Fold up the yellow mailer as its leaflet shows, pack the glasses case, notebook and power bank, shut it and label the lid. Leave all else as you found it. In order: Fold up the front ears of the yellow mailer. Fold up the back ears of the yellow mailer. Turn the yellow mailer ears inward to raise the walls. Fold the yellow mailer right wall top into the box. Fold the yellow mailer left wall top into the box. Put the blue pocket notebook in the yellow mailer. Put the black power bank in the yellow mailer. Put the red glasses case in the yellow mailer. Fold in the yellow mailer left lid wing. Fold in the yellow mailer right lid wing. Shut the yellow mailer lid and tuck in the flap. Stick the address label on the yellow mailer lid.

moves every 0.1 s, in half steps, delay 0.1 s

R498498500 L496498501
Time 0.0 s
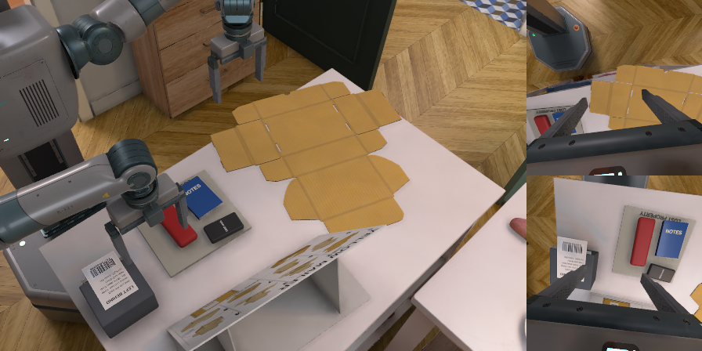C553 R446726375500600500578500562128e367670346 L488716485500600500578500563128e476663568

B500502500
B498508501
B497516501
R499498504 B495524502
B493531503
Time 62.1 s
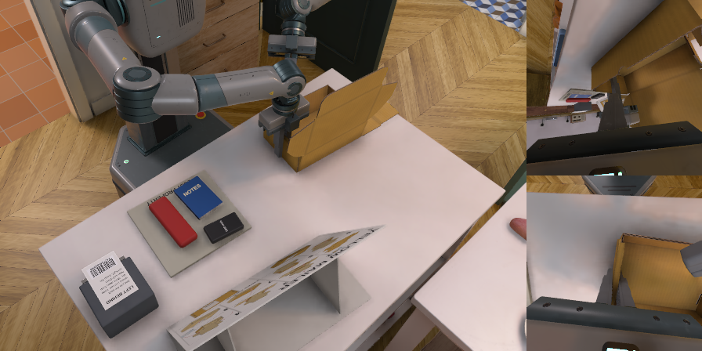C553 R517753461500600500582500557009e436676437 L519725482493551415599498490000e578693605

L448516432
L466526448
L483534469
L493536487
L499536496
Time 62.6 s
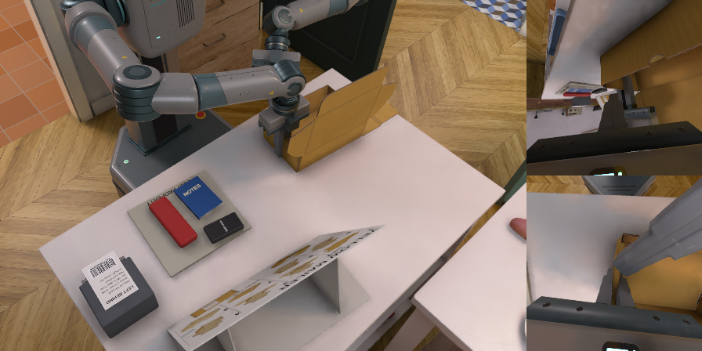C553 R517753461500600500582500557009e437675437 L510729471494547412600500493000e575703588

L500528500
L500526500
hold
hold
hold
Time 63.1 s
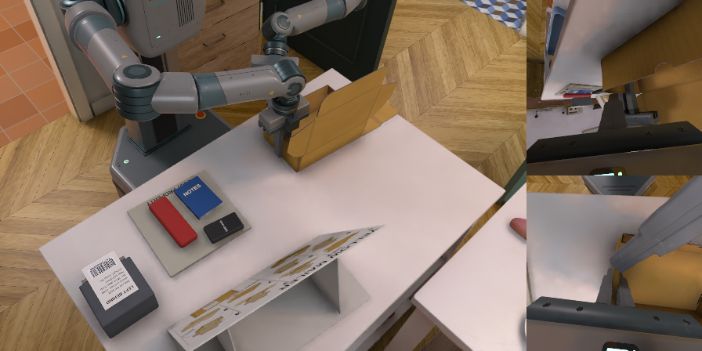C553 R517753461500600500582500557009e437675437 L509731471494545411600500493000e575706589

hold
R498534502 L504532501
R498536502 L504538501
hold
hold
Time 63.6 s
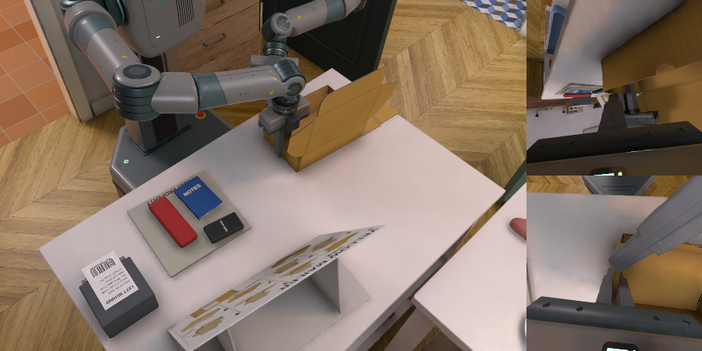C553 R517753461500600500583500556009e437675437 L509731471493544410600500492000e575708589

hold
hold
hold
hold
hold
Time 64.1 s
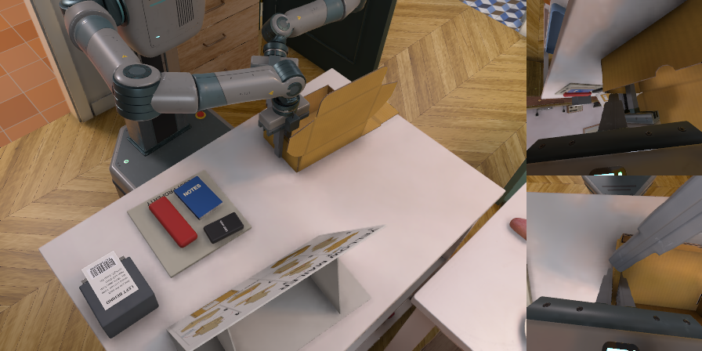C553 R517753461500600500583500556009e437675437 L509731471493542410600499492000e575709590

hold
hold
hold
hold
hold
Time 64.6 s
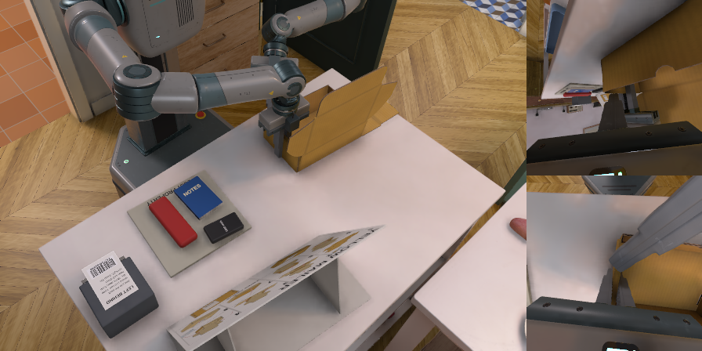C553 R517753461500600499583500556009e437675437 L509731471493542410600499492000e575709590

hold
hold
hold
hold
hold
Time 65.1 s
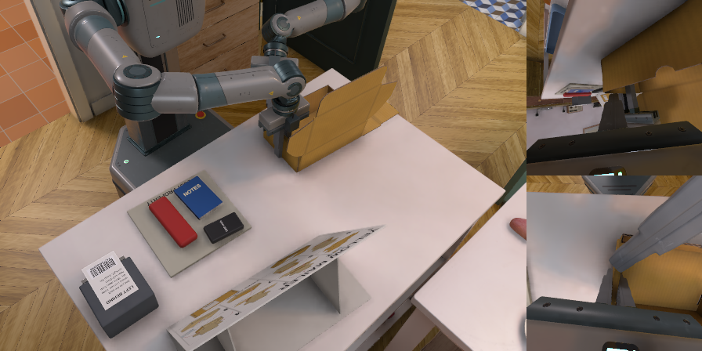C553 R517753461500600499583500556009e437675437 L509731471493543410600499492000e575709590

R500512502
R501494504502500500521
R501480504
R501464506
R500430500
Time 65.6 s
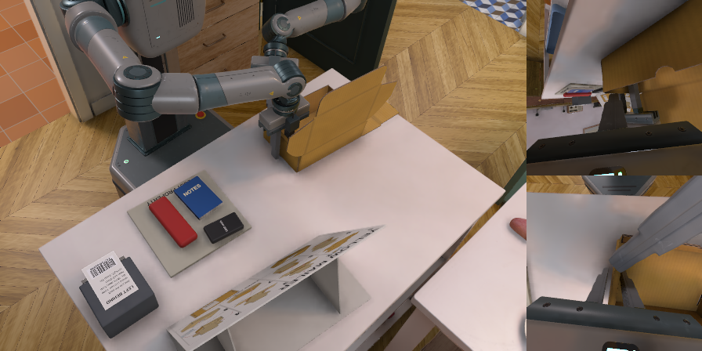C553 R517753462500600500582500557030e437675437 L509731471493543410600500492000e575708590

R498406498500502500500
R500392500498502502500
R500392500495500507500e514434526
R500420502492500512500
R502450502491500514470
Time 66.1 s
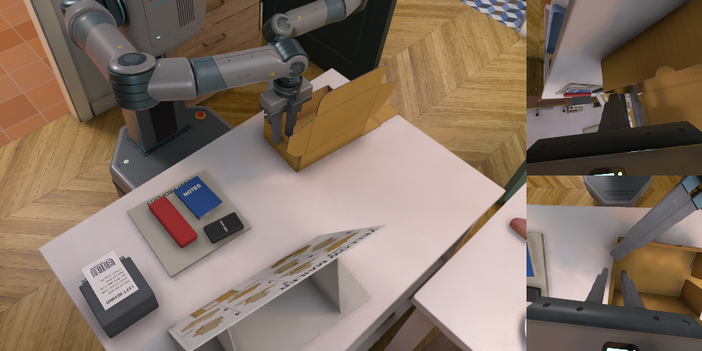C553 R517735462499600499583502556030e437664440 L509731471493543410600500492000e575708590

R502480502489500515500
R502496502489500515500
R502512500492500512500
R500528498
R500538498
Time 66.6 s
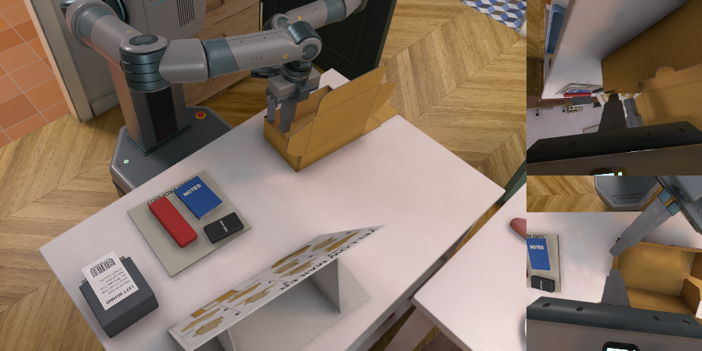C553 R518731462489599493582513556000e444662445 L509732471493543410600500492000e575708590

R500542498
R500538498
R500536498
hold
hold
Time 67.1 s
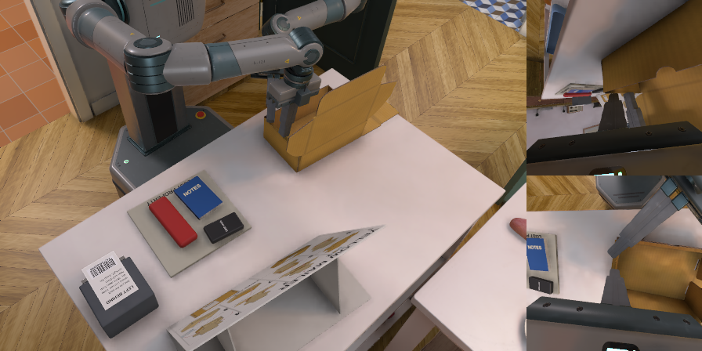C553 R518734462489599492582514556000e444664445 L509732471493543410600500492000e575708590

hold
hold
hold
R500530498 L504500499
R500526498 L509470504e508446498
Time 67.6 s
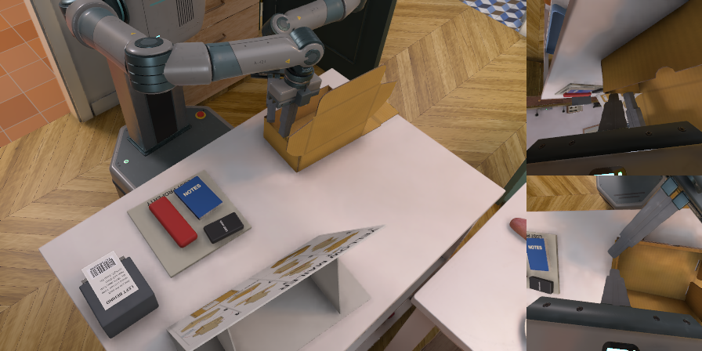C553 R518735462488599492582514556000e445664445 L509732471493543410600500492000e575709590

L535456527e515430538
L565448551506498501500e519428586
Re499514494 L594460571519490504500e520414606
Re499514494 L613476575533482509500e512404598
L622484569546476512500
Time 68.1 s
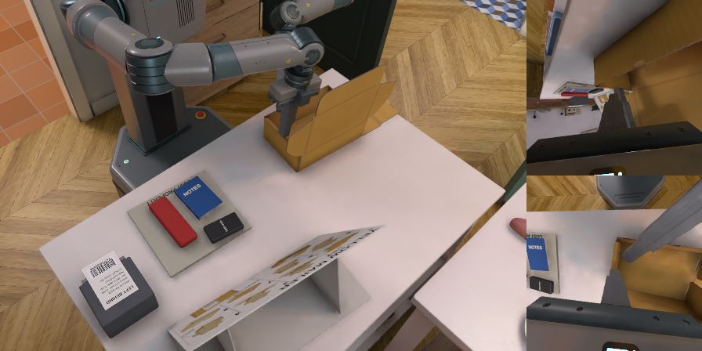C553 R518735462488599492582515555000e444663445 L517726477495548413600501494000e578698599

L625490564555470516500
L627494564559468517500
L625498564561468517500
L626500566561468517500
R500524498 L624502566561466517500
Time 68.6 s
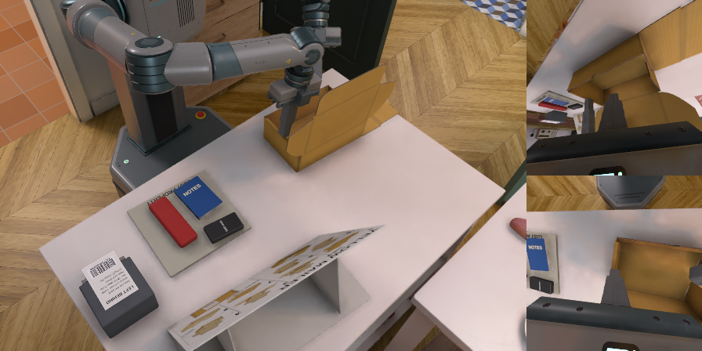C553 R518735462488599492582515555000e444663445 L542724490503575434599509515000e578680610

L624504566561466517500e493456477
L622504567561466517500e492460465
L624504566559466517500e491464453
L624504566559468517500e491470441
L626506566555470516500e491478441
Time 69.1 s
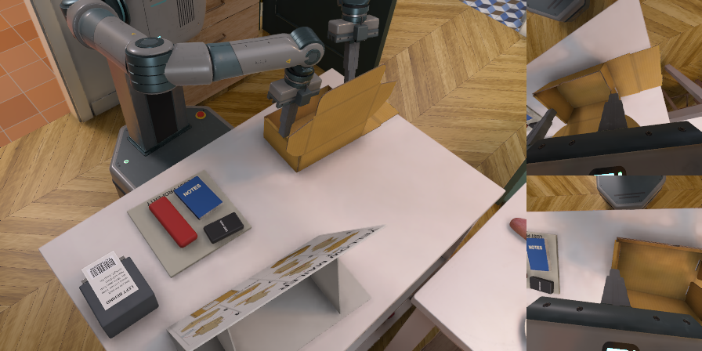C553 R518735462488599492582515555000e444663445 L567724502504595469591509540000e576672606

L626508566548474514500e492486444
L623522563534482507500
L618542558
L603574547510494500500
L584600534
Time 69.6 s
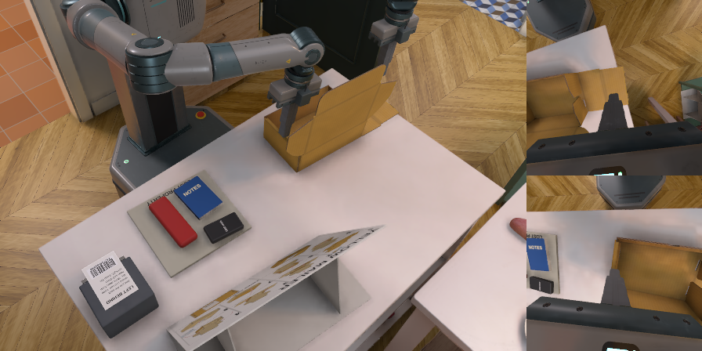C553 R518735462488599492582515555000e444663445 L591726515498600497583503555000e575670599

L558622522e510556506
L536628512
L518598506
hold
hold
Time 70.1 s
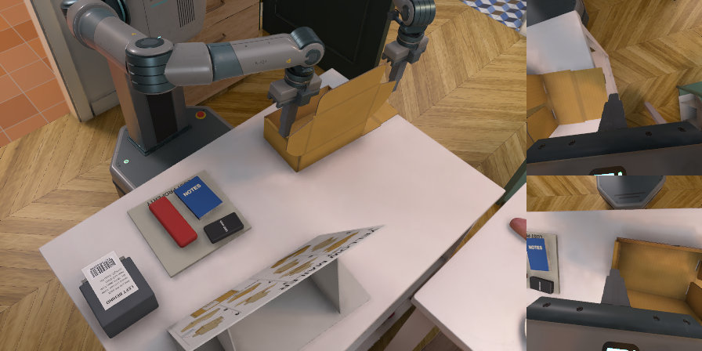C553 R518735462488599492582515555000e444663445 L603749519498600499583502556000e577681600

hold
L498502498
hold
L498504498
L497514495
L492526492
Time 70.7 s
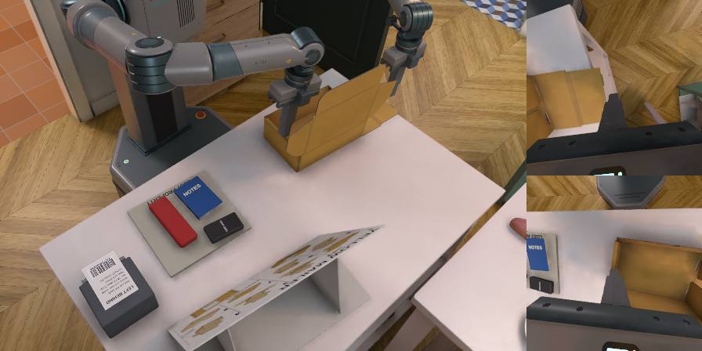C553 R518735462488599492582515555000e444663445 L603750520498600499583502556000e577681601

L485526487
L480518486
L483508487
L488500490
L493486495498500500500
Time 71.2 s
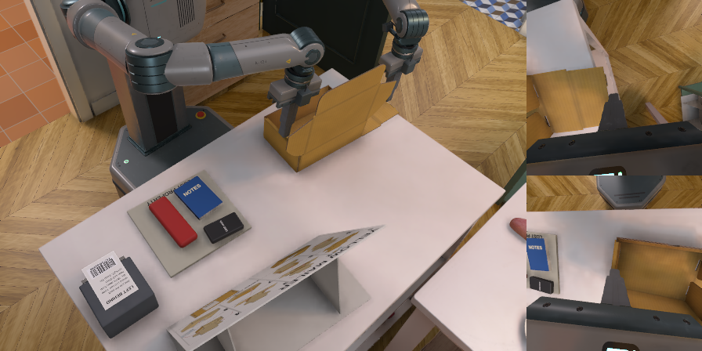C553 R518735462488599492582515555000e444663445 L600754518498600499583502556000e577683599

L495472495497502505500
L490456492492502510500
L486446491489502517500
L480436486483500526500
L473428481477500534500
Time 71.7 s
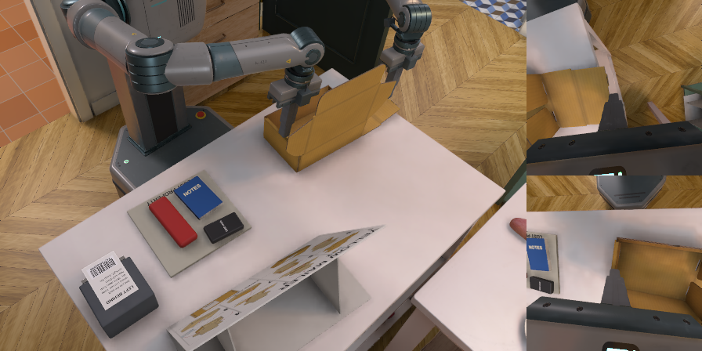C553 R518735462488599492582515555000e444663445 L600749517495600497583506556000e577682600

L466426475472500539500e501498512
L461434472470500542500
L461466472469500544500
L464500475471500543500
L466528477475500536500
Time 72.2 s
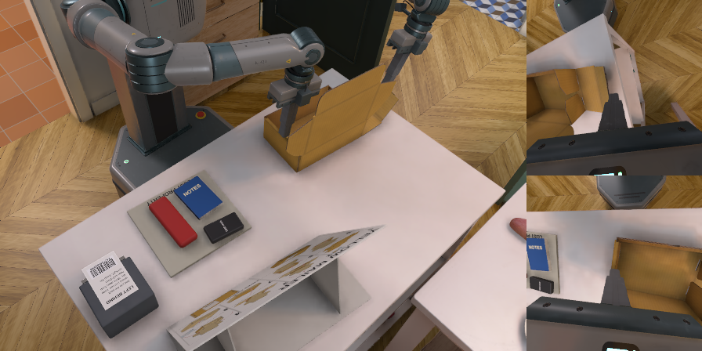C553 R518735462488599492582515555000e444663445 L594737513472594481578534553000e578682603

L466532475483500524500
L456500469
R498524498 L447462463497500503520
L437440457503500495500e497464476
L430436452508502490523e493454469
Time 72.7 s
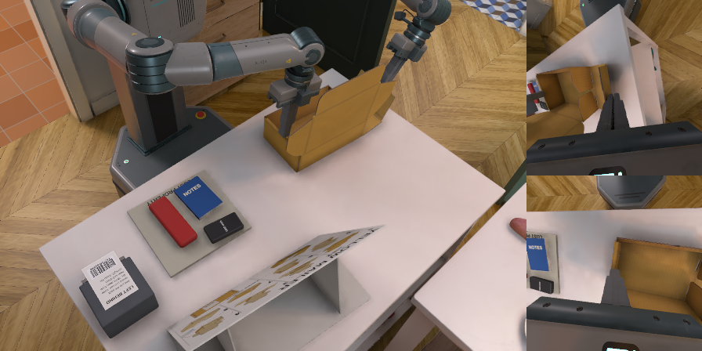C553 R518735462488599492582515555000e444663445 L587739509457585471571552548017e578688604

L423450448509502486500e493454459
L420468446511502483515e491460451
L420486446512500481500
L425500449516500478503
L435514457519500473500
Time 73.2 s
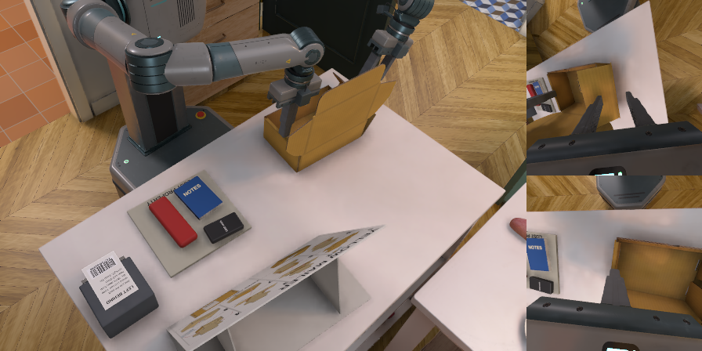C553 R518735462488599492582514555000e444663445 L573730499465591476575542551055e577680597

L447526465520500471496
L459534472522500468500
L468538478522500468500
L478542484521502473500
L486546491519502475500e481486445
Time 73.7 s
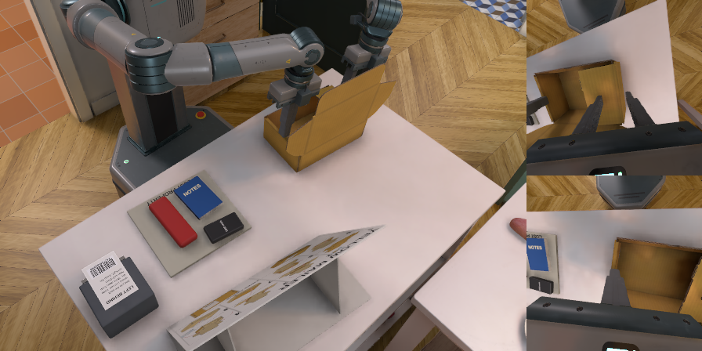C553 R518735462488599492582514555000e444663445 L563734492483598488581521555054e574674585

L490550494516502478500
L495550497514500478500
L502548502511500483500
L512538506506500490484
L517522511
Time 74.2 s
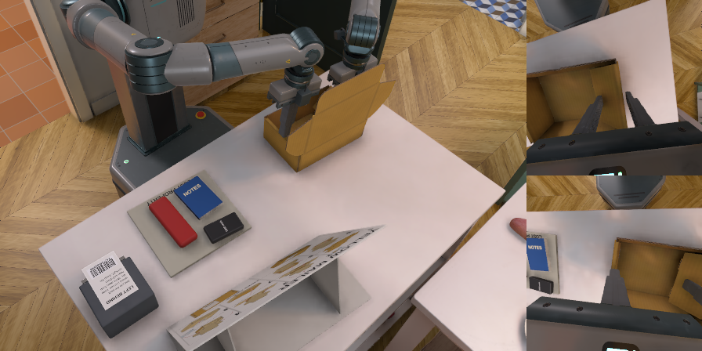C553 R518735462488599492582514555000e444663445 L561743491498600499583502556054e571673576

L519512512502500498470
L517506511
L510504506500500500490
L510504506502500500490
L510504506502500500490
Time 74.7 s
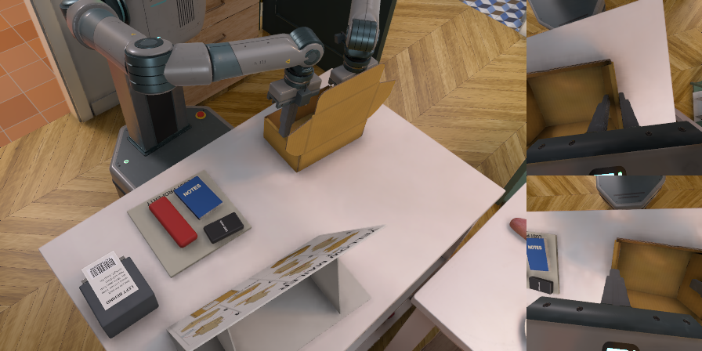C553 R518735462488599492582514555000e444663445 L563745492499600499583501556022e571674577

L507504505
L507508505
L507528505
L507552505
L507574505
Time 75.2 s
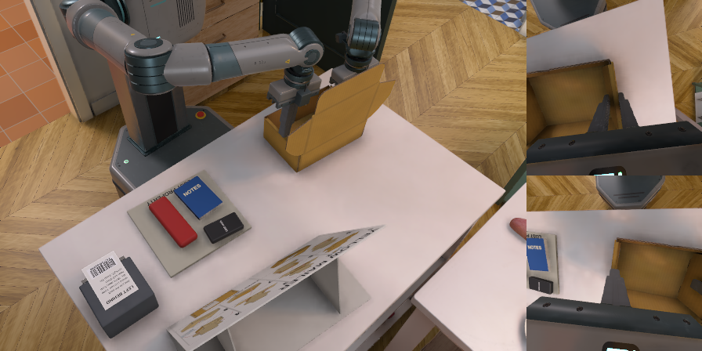C553 R518735462489599492582514555000e444663445 L563745493498600499583502556020e572674578

L507592505
L508594506
L510580508505502497490
L510562510503502497490
L510556510505502497490
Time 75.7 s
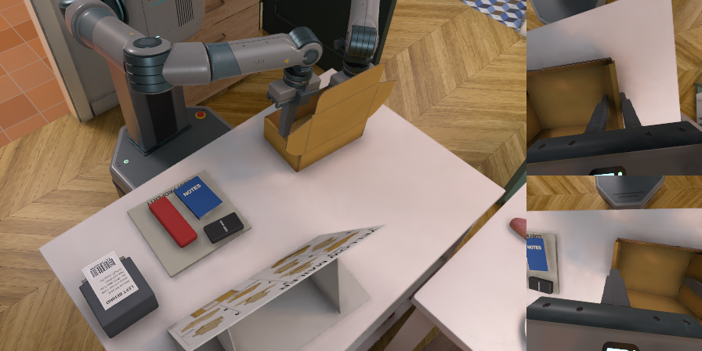C553 R518735462489599492582513556000e444663445 L563750492499600498582502557026e572678577

L510556510505502497490
hold
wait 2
L510536510e499504496
L510518510
L510504510
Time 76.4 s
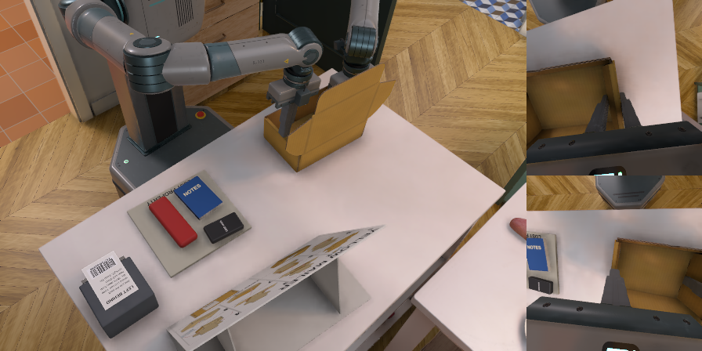C553 R518735462489599492582513556000e444664445 L563750492499600497583503556026e572678577

L510492510
L508490510
L506490507503500495490
L503490505502500498490
L503494503502500498491
